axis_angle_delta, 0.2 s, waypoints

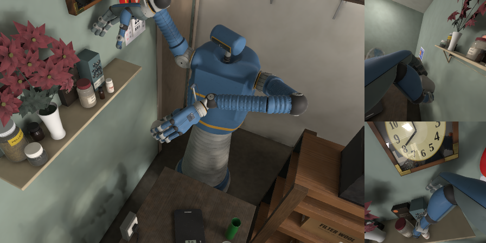R 591 -474 1908, 72 -23 -66, -30 -95 0, 154, tips 26 -17 196, 37 167 199, 7 168 200, -22 168 194. L 683 -149 1520, 23 -75 -62, -97 -10 -24, 76, tips 27 -20 198, 37 -120 200, 7 -125 200, -22 -119 194. Camera 1495 299 2590, -63 -24 -74, -42 90 6

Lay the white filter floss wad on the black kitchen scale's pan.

right position: 0.1 0.0 0.0; rotation: -0.71 -0.28 -0.65 0.1
left position: 2.9 3.7 -4.5; rotation: 0.17 0.05 0.98 3.0; gripper: 6.1; thumb: -0.1 -0.9 0.0; index: 0.0 0.3 0.0; middle: 0.0 0.5 -0.1; ring: -0.1 0.1 0.0
